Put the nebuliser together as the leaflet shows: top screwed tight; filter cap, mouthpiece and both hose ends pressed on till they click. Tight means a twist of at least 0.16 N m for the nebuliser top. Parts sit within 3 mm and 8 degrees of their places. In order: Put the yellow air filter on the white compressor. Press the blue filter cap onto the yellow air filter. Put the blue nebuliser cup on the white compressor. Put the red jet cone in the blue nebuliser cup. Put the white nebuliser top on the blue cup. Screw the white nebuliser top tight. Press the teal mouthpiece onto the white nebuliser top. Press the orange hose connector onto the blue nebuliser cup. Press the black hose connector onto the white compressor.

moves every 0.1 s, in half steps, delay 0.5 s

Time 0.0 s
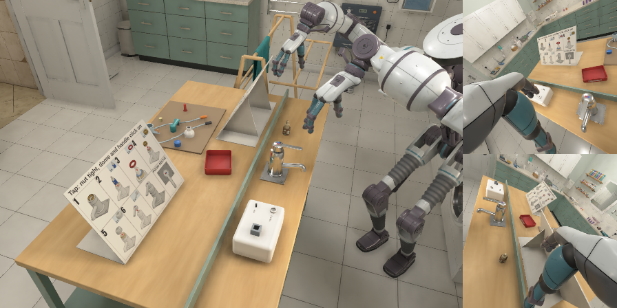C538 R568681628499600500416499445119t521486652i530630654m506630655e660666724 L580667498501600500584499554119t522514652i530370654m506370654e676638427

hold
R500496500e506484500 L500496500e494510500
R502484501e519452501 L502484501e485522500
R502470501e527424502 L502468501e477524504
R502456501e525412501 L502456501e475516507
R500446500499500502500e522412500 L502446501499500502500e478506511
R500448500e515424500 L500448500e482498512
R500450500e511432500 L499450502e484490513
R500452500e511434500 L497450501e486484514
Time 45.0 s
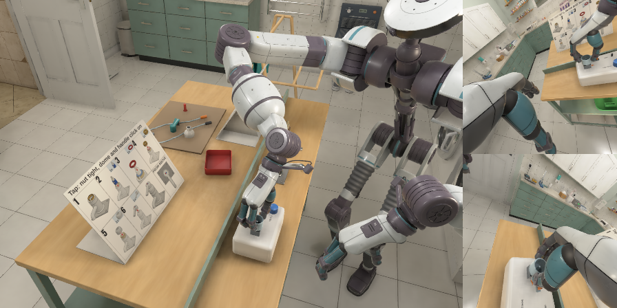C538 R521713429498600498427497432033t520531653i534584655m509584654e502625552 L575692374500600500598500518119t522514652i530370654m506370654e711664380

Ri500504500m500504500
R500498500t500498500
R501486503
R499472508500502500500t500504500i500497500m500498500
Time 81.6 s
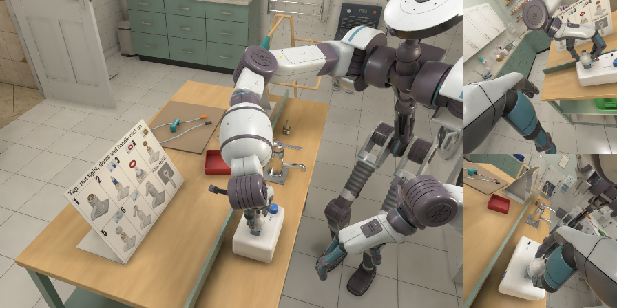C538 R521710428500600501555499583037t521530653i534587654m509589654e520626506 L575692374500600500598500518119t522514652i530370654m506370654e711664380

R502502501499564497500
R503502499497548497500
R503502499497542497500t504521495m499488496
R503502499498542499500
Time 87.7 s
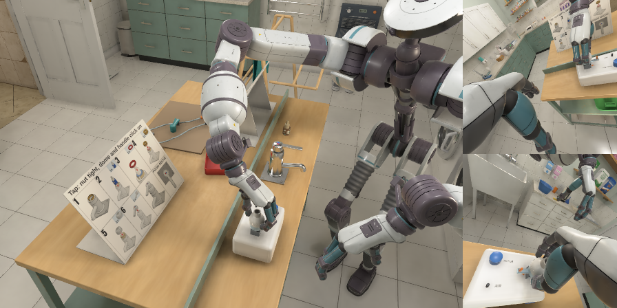C538 R521711429498600499580501439044t522526653i534589655m509590654e504622548 L575692375501600500598499518119t522514652i530370654m506370654e711663380

Rt501518496i499490498m500490497
R501500498t500515497i499491498m500491498
Rt500517496
R500500500500508500500t500521495i499489497m499489497
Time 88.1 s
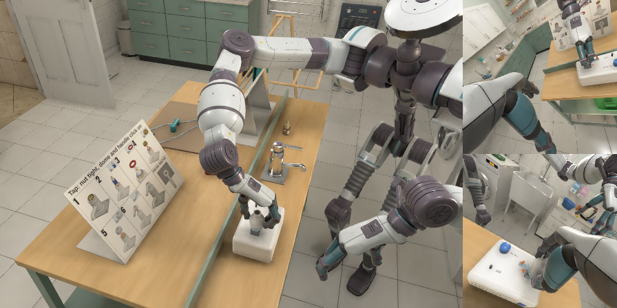C538 R521711428498600499593501464041t522527653i534587655m509589654e505625540 L575692374500600500598500518119t522514652i530370654m506370654e711663380

R500500500500524500500t501523494i499488497m499488496
R500500500500536500500
R500500500500542500500t501517496i498492498m500491497
R500500500498542499500t503518496i498492498m500490497
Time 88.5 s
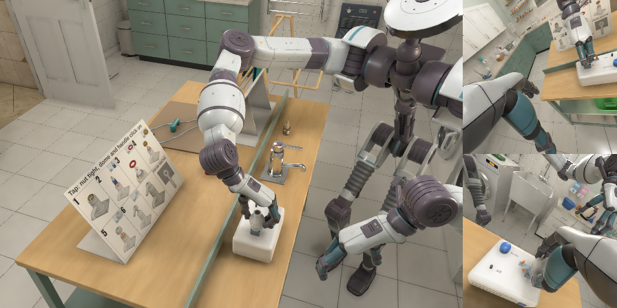C538 R521711428498600500593501464039t522528653i534586654m509589654e505625540 L575692374501600500598500518119t522514652i530370654m506370654e711663380

R498500499498542499500t505521496i498491498m499488497
R498500499498538499500t507524495i498490498
R499500497500528500500
R498500499500494500500m499487496
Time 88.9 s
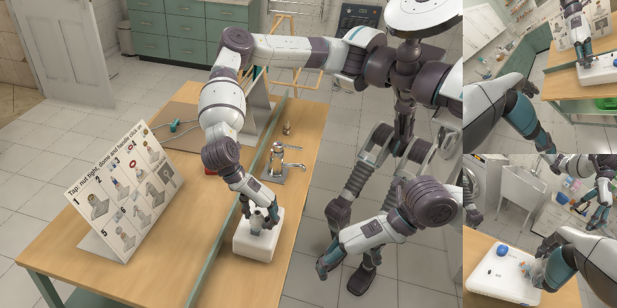C538 R521711429498600500587502451038t520529653i535585654m509589654e504623544 L575692374500600500598500518119t522514652i530370654m506370654e711663380

Rt508524494
R497502497
hold
hold
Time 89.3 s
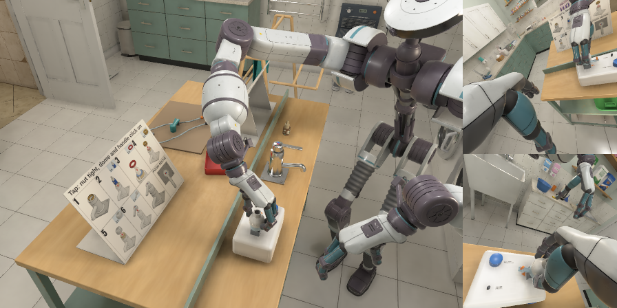C538 R522711429499600501571501429038t518528653i534584654m510590654e504619550 L575692375500600500598500518119t522514652i530370654m506370654e711663380

R499502497500480500500
R499502497500462500500t505518496i499493498m499491497
R499502497500468500500t501506499i500497499m500497499
R501500498502484501500t498500500i500499500m500501500
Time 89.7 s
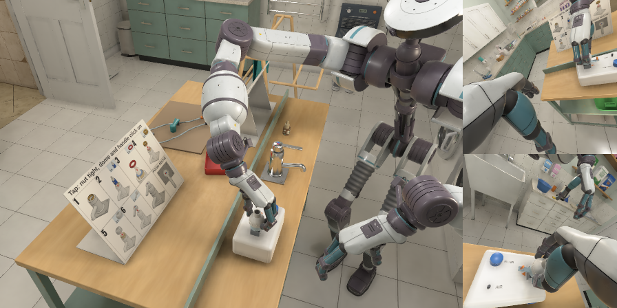C538 R521711429499600500573501432038t520528653i534584654m509589654e504619549 L575692374501600500598499518119t522514652i530370654m506370654e711663380

Rt497500500i499500500
Rt498500500i500501500m500502500
Rt499500500i500501500
Rt499498499i500503500m501504500
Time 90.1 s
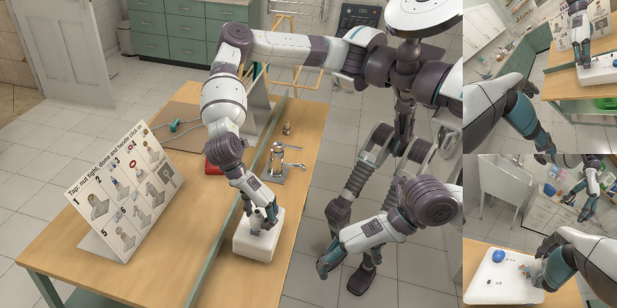C538 R521711429499600500581501441038t523528653i534584654m509588654e504622547 L575692375500600500598500518119t522514652i530370654m506370654e711663380

Rt499494499i500508500m500506500
Rt500490499i500511500m500509500
Rt501493500
Rm500503500
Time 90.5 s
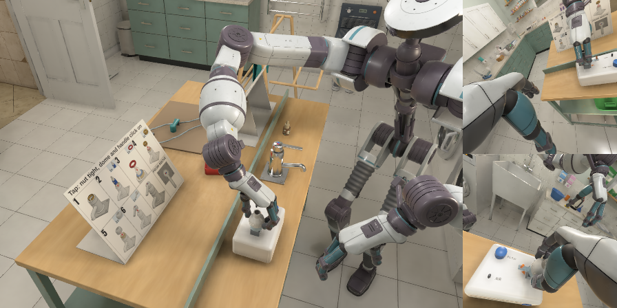C538 R522711429498600501585502447042t521526654i534586655m509590654e504623545 L575692374500600500598500518119t522514652i530370654m506370654e711663380

Rt501500500m500499500
Rt500501500
hold
R500490500
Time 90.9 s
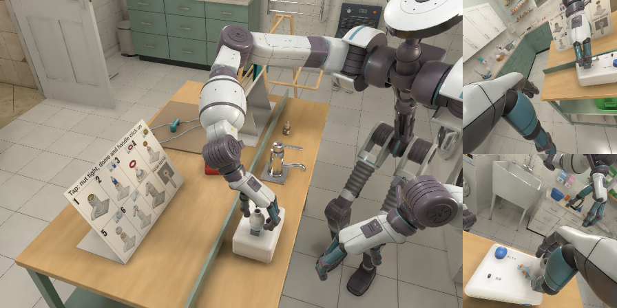C538 R521711429498600501585502447054t520521653i534593655m509597654e504623545 L575692374501600500598500518119t522514652i530370654m506370654e711663380

R500476500
R497450501
R494428509t500501500i499499500
R479436537500502500500t500504500i499495500m500496500
